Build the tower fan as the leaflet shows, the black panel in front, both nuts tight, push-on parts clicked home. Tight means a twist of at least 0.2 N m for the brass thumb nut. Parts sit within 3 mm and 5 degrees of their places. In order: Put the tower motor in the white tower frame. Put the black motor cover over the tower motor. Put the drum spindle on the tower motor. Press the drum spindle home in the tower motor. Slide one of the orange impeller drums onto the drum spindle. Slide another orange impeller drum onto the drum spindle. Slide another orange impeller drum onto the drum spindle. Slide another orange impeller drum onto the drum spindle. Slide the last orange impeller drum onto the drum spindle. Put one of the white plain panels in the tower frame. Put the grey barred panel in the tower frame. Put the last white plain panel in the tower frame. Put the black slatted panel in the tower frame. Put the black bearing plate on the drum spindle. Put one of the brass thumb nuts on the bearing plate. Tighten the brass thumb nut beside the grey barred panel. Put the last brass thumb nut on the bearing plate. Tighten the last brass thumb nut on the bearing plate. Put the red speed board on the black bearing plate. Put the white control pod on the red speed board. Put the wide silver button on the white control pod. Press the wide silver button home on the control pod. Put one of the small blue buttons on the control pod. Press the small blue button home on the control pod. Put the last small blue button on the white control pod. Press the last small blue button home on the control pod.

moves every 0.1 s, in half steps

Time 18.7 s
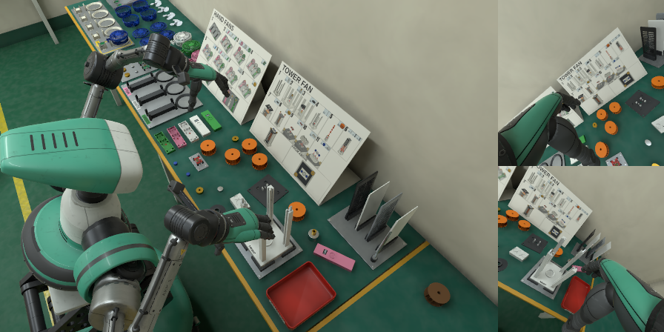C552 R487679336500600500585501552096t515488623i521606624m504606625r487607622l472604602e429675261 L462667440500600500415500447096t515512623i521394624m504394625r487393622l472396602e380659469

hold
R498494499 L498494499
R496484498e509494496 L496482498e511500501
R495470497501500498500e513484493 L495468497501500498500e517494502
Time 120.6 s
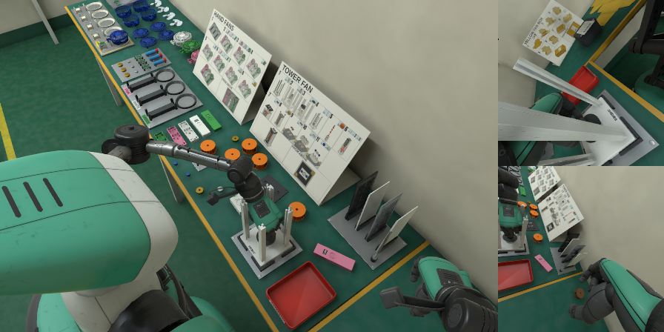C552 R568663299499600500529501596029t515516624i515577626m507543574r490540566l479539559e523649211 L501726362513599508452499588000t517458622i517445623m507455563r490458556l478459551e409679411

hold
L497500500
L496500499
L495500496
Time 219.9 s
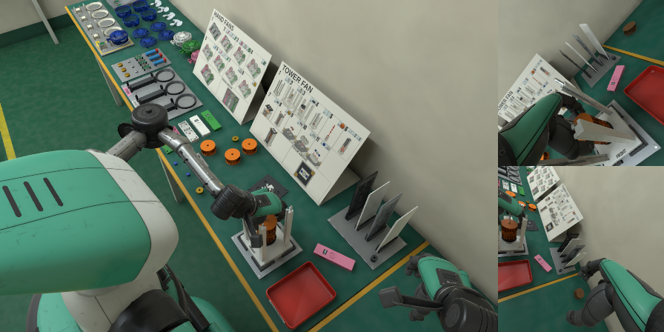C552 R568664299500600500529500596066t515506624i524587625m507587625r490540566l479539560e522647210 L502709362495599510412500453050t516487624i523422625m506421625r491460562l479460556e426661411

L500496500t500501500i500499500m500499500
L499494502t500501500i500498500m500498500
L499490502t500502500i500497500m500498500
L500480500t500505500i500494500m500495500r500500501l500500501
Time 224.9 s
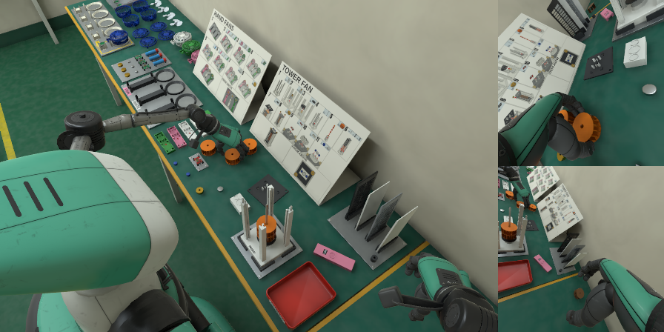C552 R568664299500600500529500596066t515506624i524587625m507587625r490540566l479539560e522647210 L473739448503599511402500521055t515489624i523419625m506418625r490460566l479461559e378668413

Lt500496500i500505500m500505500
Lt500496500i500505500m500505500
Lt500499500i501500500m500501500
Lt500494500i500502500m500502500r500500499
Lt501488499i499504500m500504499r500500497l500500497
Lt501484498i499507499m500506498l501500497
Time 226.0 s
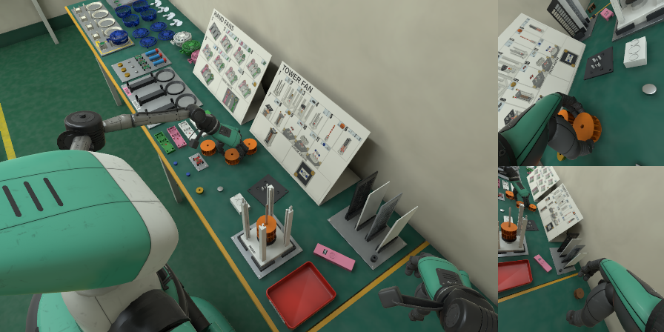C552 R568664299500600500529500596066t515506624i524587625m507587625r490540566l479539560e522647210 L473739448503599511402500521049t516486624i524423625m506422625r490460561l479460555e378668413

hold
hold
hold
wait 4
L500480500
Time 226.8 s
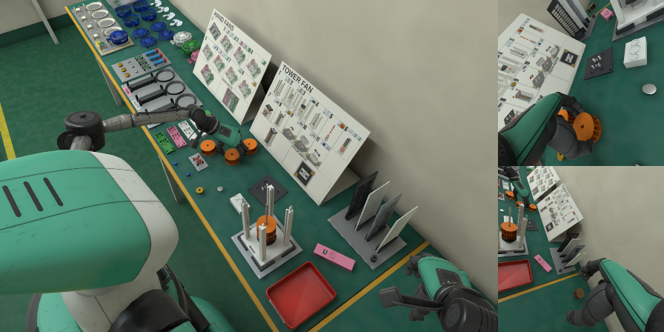C552 R568664299500600500529500596066t515506624i524587625m507587625r490540566l479539560e522647210 L473739448503599511402500521049t516486624i523423626m506422625r490460561l479460555e378668413

L500458500
L498438499500498500500
L500426494
L507416480500496500500e487468502
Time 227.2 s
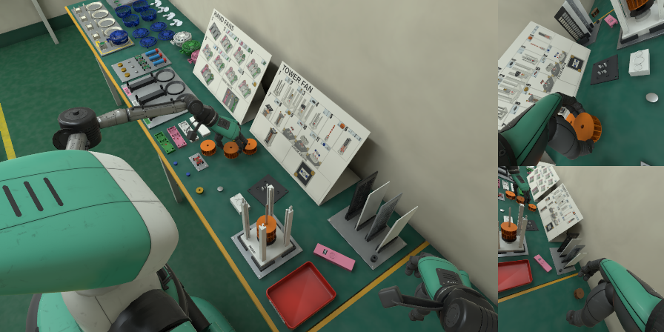C552 R568664299500600500529500596066t515506624i524587625m507587625r490540566l479539560e522647210 L473727447503599511402500521049t516486624i523423626m506422626r490460561l479460555e376664413

L514414459500490500500
L519416440500486500500
L521420429499484502500
L524422426499482502500
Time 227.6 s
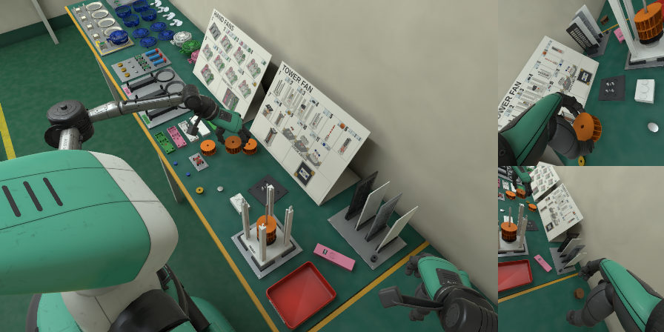C552 R568664299500600500529500596066t515506624i524587625m507587625r490540566l479539560e522647210 L477709436501599512401500511049t516486624i523423626m506422626r490460561l479460555e372658413

L527422425500480500500
L527422425500482500500
L525424424497482500500
L525424424497482500500
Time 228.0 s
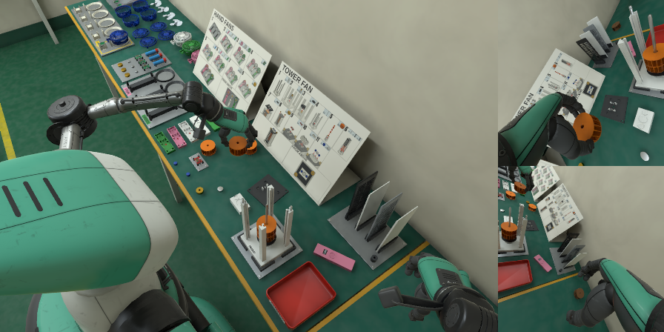C552 R568664299500600500529500596066t515506624i524587625m507587625r490540566l479539560e522647210 L483693420500599512400500497049t516486624i523423626m506422626r490460561l479460555e375655415

L525422424500482500500
L525422424500482500500e555476513
L524424423500482500500e565470510
L524422423499482502500e574470508
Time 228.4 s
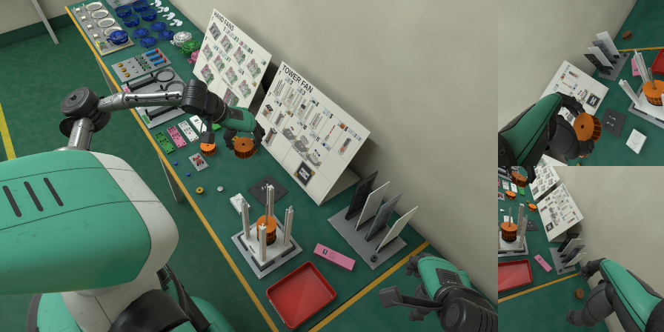C552 R568664299500600500529500596066t515506624i524587625m507587625r490540566l479539560e522647210 L488676403498599512401500484049t516486624i523423626m506422626r490460561l479460555e387651417

L526422423499482502500e583466505
L529434417500482500500e588462499
L528448411500480500500e592460491
L531482405500478500500e595468484
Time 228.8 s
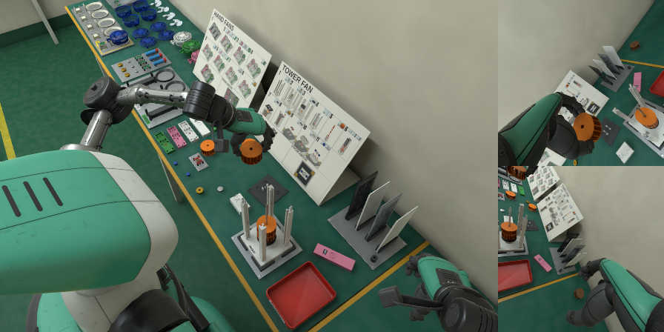C552 R568664299500600500529500596066t515506624i524587625m507587625r490540566l479539560e522647210 L494662386497599511405500470049t516486624i523423626m506422626r490460561l479460555e405643417

L532518404499478502500e595482478
L531544411500480500500e587494475
L528558421500482500500
L518560442498488499500
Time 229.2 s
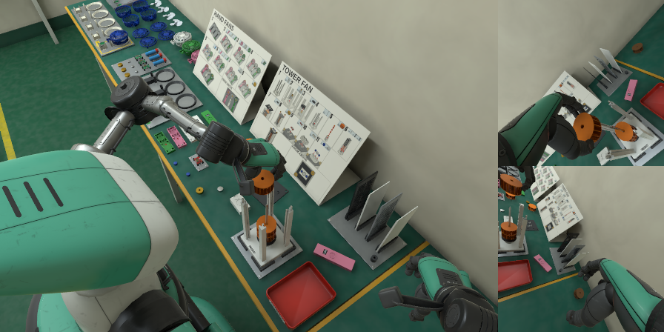C552 R568664299500600500529500596066t515506624i524587625m507587625r490540566l479539560e522647210 L500669367494599511410500455049t516486624i523423626m506422626r490460561l479460555e424641412

L511550465498494499500
L504528485
L501510496
L498500499500500500500
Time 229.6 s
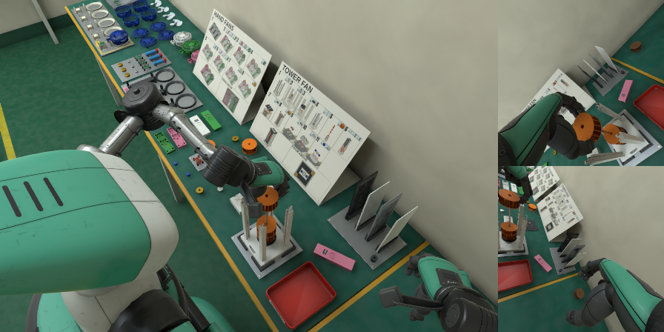C552 R568664299500600500529500596066t515506624i524587625m507587625r490540566l479539560e522647210 L502676362495599510412500453049t516486624i523423626m506422626r490460561l479460555e429644410

hold
hold
L500500500
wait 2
L500510503
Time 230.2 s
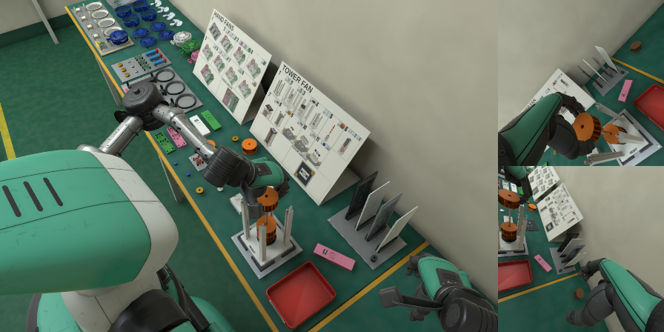C552 R568664299500600500529500596066t515506624i524587625m507587625r490540566l479539560e522647210 L502677362495599510412500453049t516486624i523423626m506422626r490460561l479460555e429644410

L502520507
L500516506
hold
L500500500
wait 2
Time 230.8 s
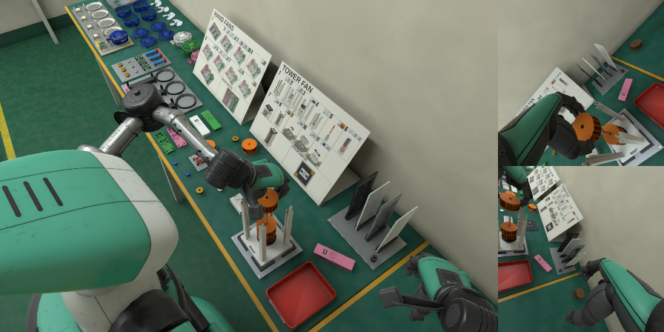C552 R568664299500600500529500596066t515506624i524587625m507587625r490540566l479539560e522647210 L502679363494599510412500453049t516486624i523423626m506422626r490460561l479460555e428645410

L500504500
L500508500
L500510497
L500512497
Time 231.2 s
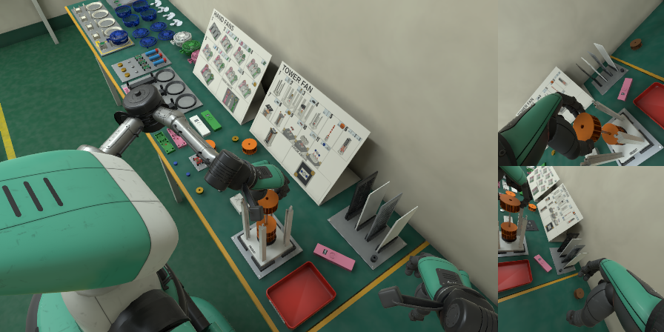C552 R568664299500600500529500596066t515506624i524587625m507587625r490540566l479539560e522647210 L502681363494599510412500453049t516486624i523423626m506422626r490460561l479460555e428646410

L500512500
hold
L500502500
hold
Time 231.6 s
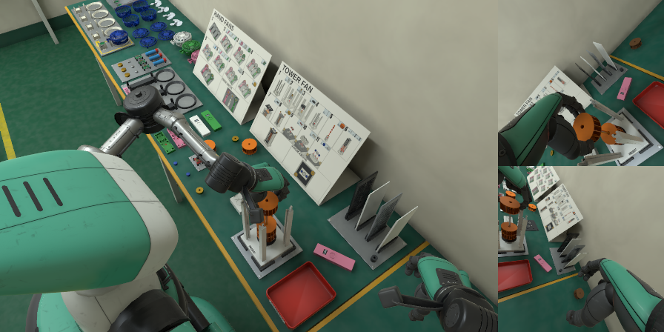C552 R568664299500600500529500596066t515506624i524587625m507587625r490540566l479539560e522647210 L502683363494599510412500453049t515486624i523423626m506422626r490460561l479460555e428647411

hold
L500522500
L500546500
L500558500501498498500e499520502
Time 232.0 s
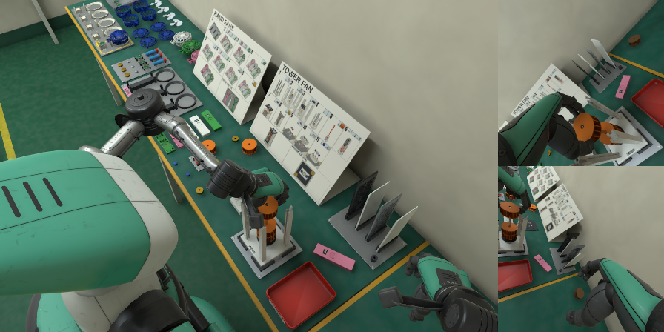C552 R568664299500600500529500596066t515506624i524587625m507587625r490540566l479539560e522647210 L502689363494599510412500453049t515487624i523423626m506422626r490460561l479460555e428649411

L500560500e496520502
L502558501e496524502
L502556501e497524500
L502550501
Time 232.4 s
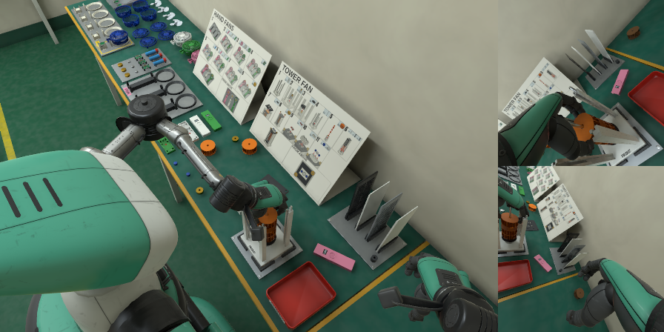C552 R568664299500600500529500596066t515506624i524587625m507587625r490540566l479539560e522647210 L502702363495599511412500452049t515487624i523423626m506423626r490460561l479460555e427654411

L502538501
L500522500
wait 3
Lt501492499i500504499m500504499
L500498500t501500500i500500501m500501500
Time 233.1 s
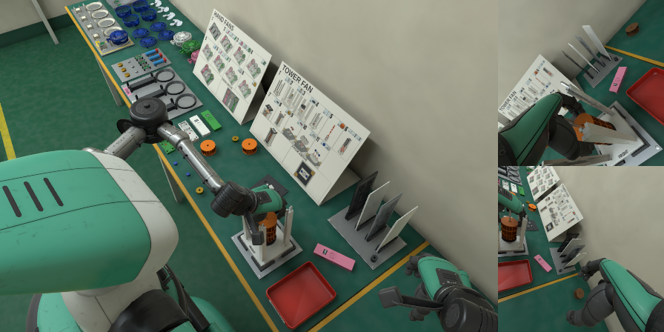C552 R568664299500600500529500596066t515506624i524587625m507587625r490540566l479539560e522647210 L502706363495599510412500452050t515488624i524423625m506423626r490460561l479460555e427657411

L500496500t500501500i500499500m500499500
L500492500t500501500i500498500m500498500
L500484500t500501500i500498500m500497500
L500470500t500502500i500497500m500497500
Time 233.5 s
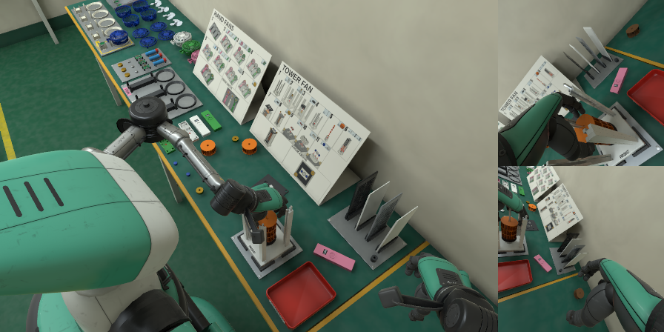C552 R568664299500600500529500596066t515506624i524587625m507587625r490540566l479539560e522647210 L502703363495599510412500452055t515490624i524421626m506420626r490460561l479460555e427656411

L500444500t500507500i500491500m500492500r500500502l500500502
L498422499t500504500l500501502
L498408499r500500502l500501503e504454498
L498408506499502502500r500500502e497452500
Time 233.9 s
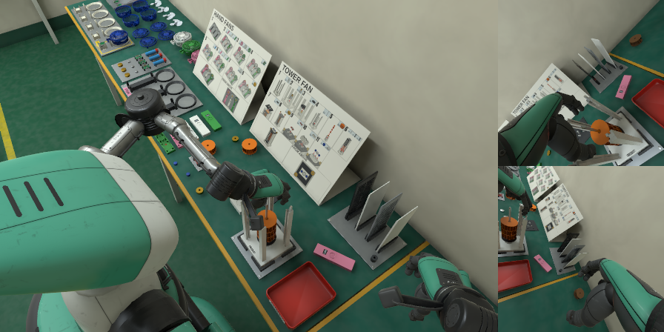C552 R568663299500600500529500596066t515506624i524587625m507587625r490540566l479539560e522647210 L502686363495599511412501452067t515494624i524413626m506413626r490460563l478461557e428649411

L494422535499506502500r500500502l500500502
L491442569500512500500r500500502
L488460592500516500500r500500502l501500501
L487478602500520500500
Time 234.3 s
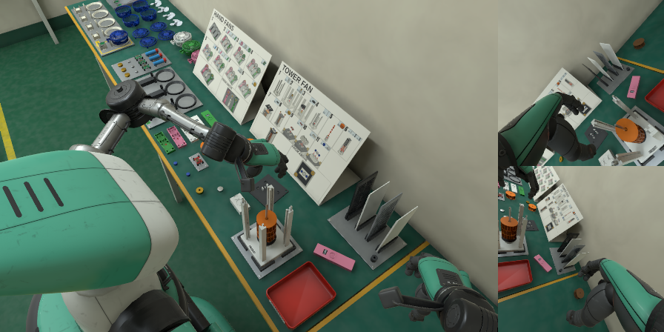C552 R568664299500600500529500596066t515506624i524587625m507587625r490540566l479539560e522647210 L500675378496599511408500461067t515494624i524413626m506413626r490460566l479461559e417645415

L487500605500520500500
L487520602500520500500
L488538597500520500500t500499500e423520508
L488550592500518500500
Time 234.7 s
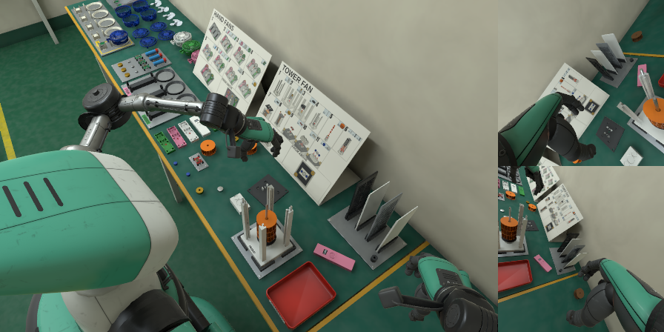C552 R568663299500600500529500596066t515506624i524587625m507587625r490540566l479539560e522647210 L498680399497599511403500475066t515494624i524413626m506413626r490460566l479461559e400650418

L487556589501518498500
L489560587501518498500
L489560587500518500500
L490560586500518500500
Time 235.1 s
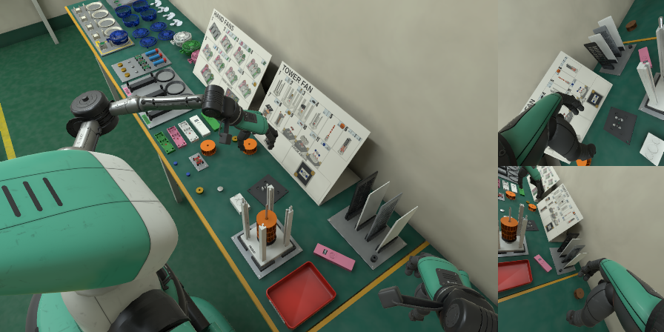C552 R568664299500600500529500596066t515506624i524587625m507587625r490540566l479539560e522647210 L495693418499599511401500489066t515494624i524413626m506413626r490460566l479461559e389655417

L490560586500518500500
L489558587501520498500
L489558587501520498500
L489558587501518498500
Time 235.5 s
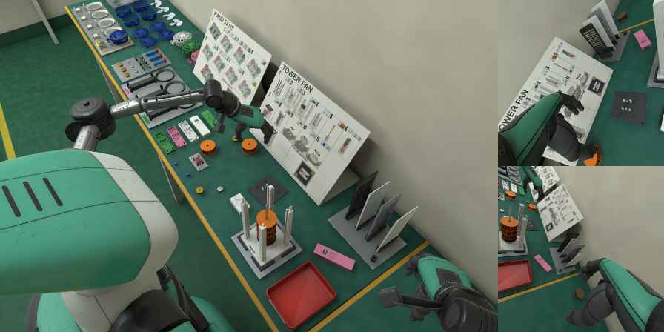C552 R568664299500600500529500596066t515506624i524587625m507587625r490540566l479539560e522647210 L493706437500599511400500503066t515494624i524413626m506413626r490460566l479461559e387659417

L490560586502518501500
L490560586502518501500e528516501
L491558584501518498500
L491558579501518498500
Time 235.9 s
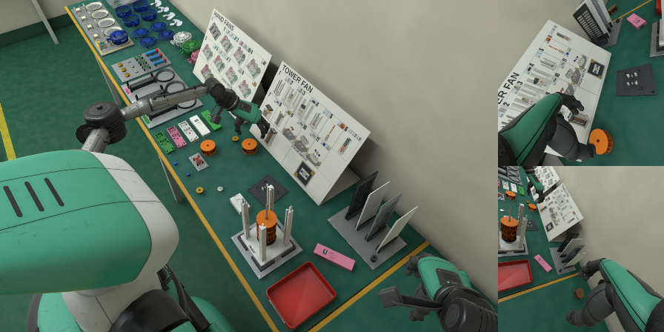C552 R568664299500600500530500596066t515506624i524587625m507587625r490540566l479539560e522647210 L491719456502599511401500517066t515494624i524413626m506413626r490460566l479461559e393663417

L492556553500512500500
L494550526503506500500
L498530509503502500500
hold
